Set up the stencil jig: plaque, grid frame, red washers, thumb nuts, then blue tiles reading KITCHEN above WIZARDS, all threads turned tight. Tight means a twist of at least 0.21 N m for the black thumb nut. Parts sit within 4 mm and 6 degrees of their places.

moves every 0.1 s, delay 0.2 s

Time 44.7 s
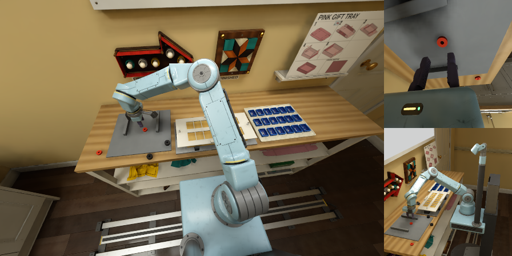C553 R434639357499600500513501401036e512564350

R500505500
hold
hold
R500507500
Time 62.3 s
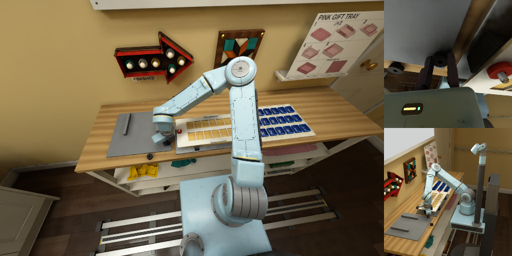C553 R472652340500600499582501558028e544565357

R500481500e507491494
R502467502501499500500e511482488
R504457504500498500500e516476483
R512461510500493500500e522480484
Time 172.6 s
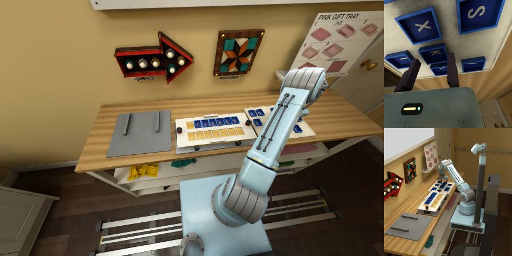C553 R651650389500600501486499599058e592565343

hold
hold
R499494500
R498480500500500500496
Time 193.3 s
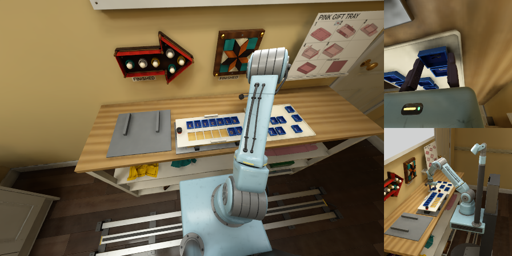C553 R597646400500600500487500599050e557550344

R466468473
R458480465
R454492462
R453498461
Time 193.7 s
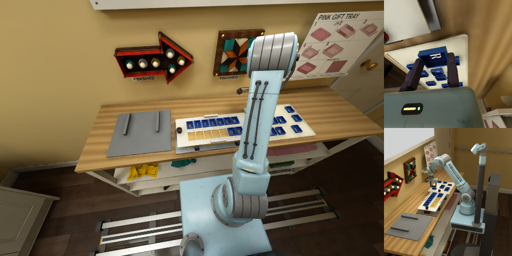C553 R586634392500600501487499599049e551540335

R452500460
R452500460
R453500461
R453501462
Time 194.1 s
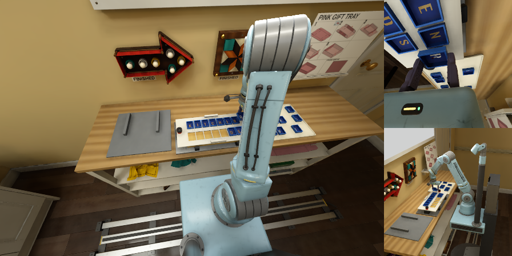C553 R563632372501600501487500599049e539527316

R458504465
R466508471
R479514483
R492517493
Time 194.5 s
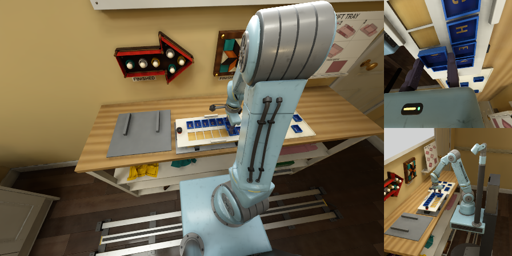C553 R545634357501600500487500599049e534522303

R498512499
hold
R500500500
hold
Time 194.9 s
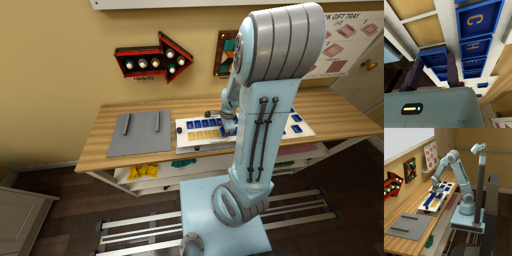C553 R543639355500600500487500599050e533523306

hold
hold
R500501500501499501500
R500502500502499501500
R500503499
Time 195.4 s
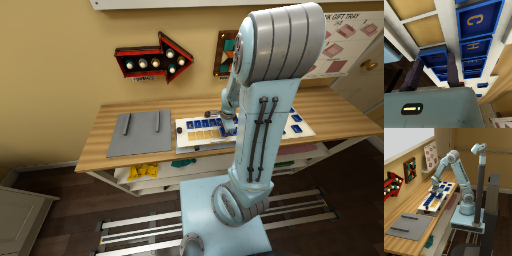C553 R543639355500600500487500599049e533523306

R500504500
R500504500
R500503500
R500502499
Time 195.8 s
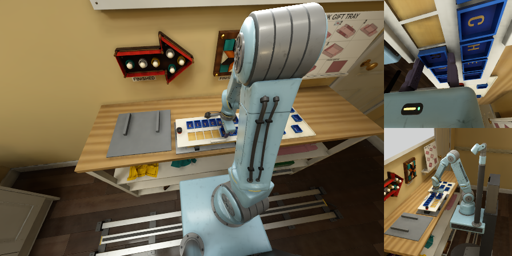C553 R543640355500600502486498599049e533524306

R500501500
hold
hold
R500500500500500500510
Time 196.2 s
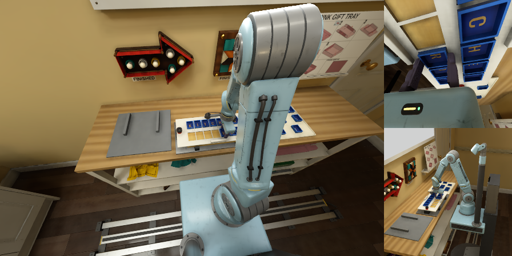C553 R543641355500600502486498599050e533524307

R500500500500500500504
R500498500
R500487500
R504477502500500500504
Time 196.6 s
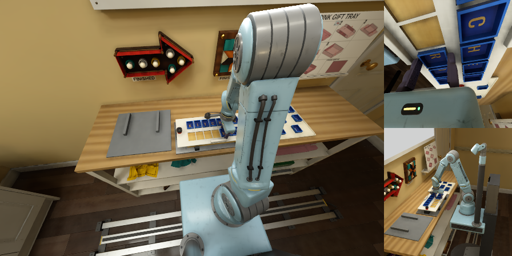C553 R543641355500600502486498599054e533524307

R523478507
R543486514
R557494517499500500500
R561499517
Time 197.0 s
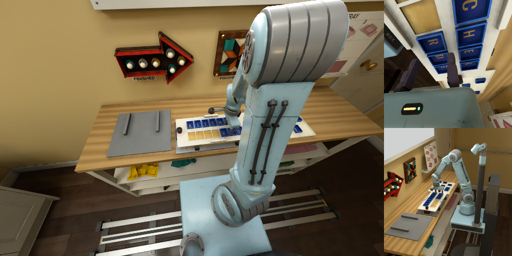C553 R550633357500600502486498599058e536522303

R562501518
R564501518
R561502517
R561503518
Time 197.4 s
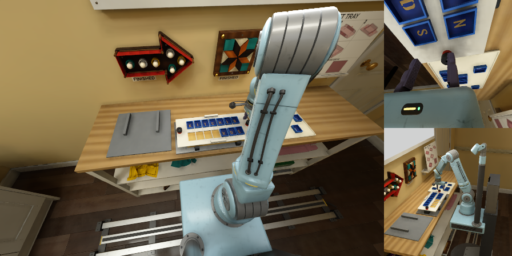C553 R579632366499600501486499599058e546527315

R563505518499500500500
R561506518
R562508518500500499500
R560509517
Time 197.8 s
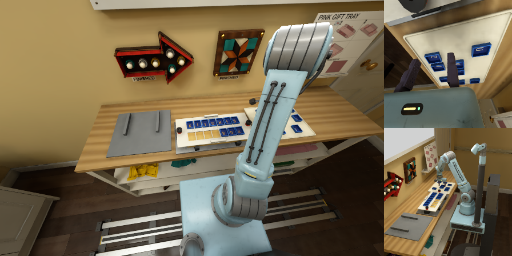C553 R606634374499600500486500599058e560535327

R562509518
R562509518
R561509518
R559509518501500500500
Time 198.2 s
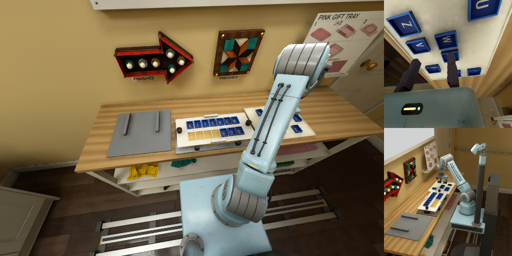C553 R630638381500600500486500599058e572545335

R556508517
R551508515
R537510512
R523514508
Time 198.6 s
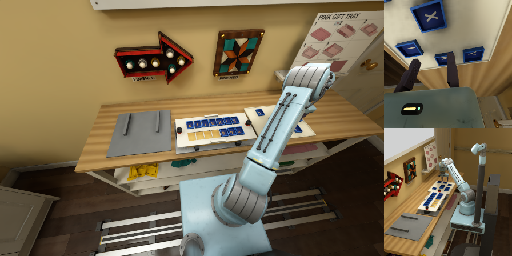C553 R654641388499600500486500599058e591562341

R511510505
R503504502
hold
R499500500
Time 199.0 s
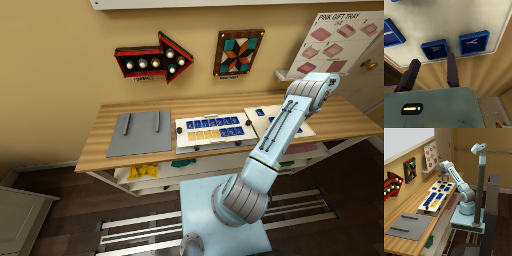C553 R664646391499600501486499599058e601575342

hold
R500504500
R500511501
R499515500500501499500
R499514500500501499489
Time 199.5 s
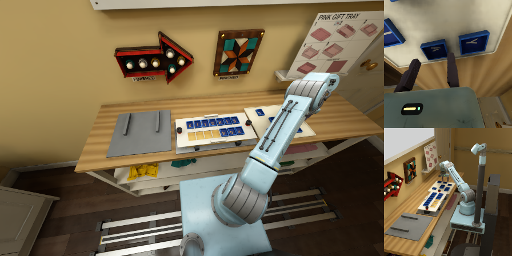C553 R664647391499600501486499599058e601575343

R500508500
hold
hold
hold
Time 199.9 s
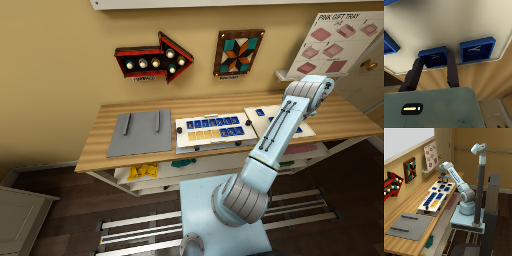C553 R663651391500600501487499599050e601576344

R499491500500500500496
R497479499
R483473495
R466478490
R451483487
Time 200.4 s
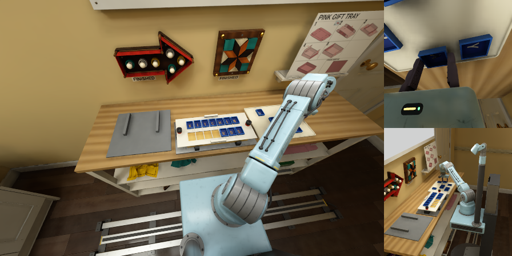C553 R663647391500600501487499599050e600574343

R444488485
R439490483
R438491483
R439491483
